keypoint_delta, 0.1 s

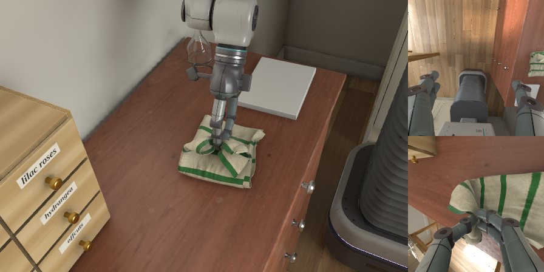R 4 558 544, -17 85 -49, 27 52 81, 0, tips 0 -5 146, 12 8 147, -12 8 147. L 399 275 345, 0 100 0, -89 0 45, 126, tips 0 75 145, 12 -74 147, -12 -74 147. Camera 634, -3 71 70, 100 4 0

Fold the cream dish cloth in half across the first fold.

R514514541497494491497496490t500512494i500492497m500491496 L500501500501499501501499501
